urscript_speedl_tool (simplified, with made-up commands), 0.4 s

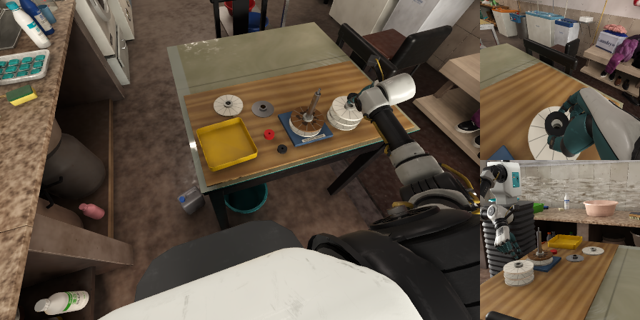R 441 540 598, -31 87 39, 79 1 61, 26, tips 15 18 124, 15 72 125, 7 45 63, -10 43 56, -22 42 51. Base. Camera 670, 0 86 51, 100 0 0

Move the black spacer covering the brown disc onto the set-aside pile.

speedl(in_tool([-0.035, 0.009, 0.056, 0.00, 0.00, 0.00]), a=5)
rq_move(228)
set_thumb([0.000, 0.000, 0.000])
set_index([0.000, 0.000, 0.000])
set_middle([0.000, 0.000, 0.000])
set_ring([0.000, 0.000, 0.000])
set_little([0.000, 0.000, 0.000])
set_base([0.000, 0.000, 0.000])
